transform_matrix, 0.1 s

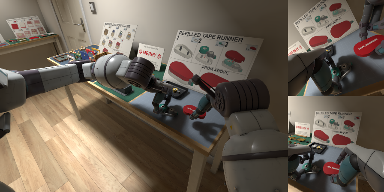R 707 -64 71, -11 48 -87, 98 22 0, 23, tips 22 28 153, 22 87 154, 9 55 79. L 670 89 17, 0 0 -100, -96 -29 0, 21, tips 25 -29 134, 25 -85 136, 9 -56 79. Camera 298 -318 466, 46 69 -57, 80 -60 -7
right matrix: -0.193 0.975 -0.110 0.707 0.851 0.222 0.477 -0.064 0.489 -0.001 -0.872 0.071; gripper: 0.023; thumb: 0.022 0.028 0.153; index: 0.022 0.087 0.154; middle: 0.009 0.055 0.079
left matrix: 0.289 -0.957 0.001 0.670 -0.957 -0.289 -0.004 0.089 0.004 0.000 -1.000 0.017; gripper: 0.021; thumb: 0.025 -0.029 0.134; index: 0.025 -0.085 0.136; middle: 0.009 -0.056 0.079

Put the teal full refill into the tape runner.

right gripper: 0.008; thumb: 0.025 0.057 0.145; index: 0.027 0.058 0.146; middle: 0.009 0.055 0.078
left matrix: 0.289 -0.957 0.002 0.670 -0.957 -0.289 -0.004 0.089 0.005 -0.001 -1.000 0.012; gripper: 0.006; thumb: 0.025 -0.036 0.131; index: 0.026 -0.075 0.133
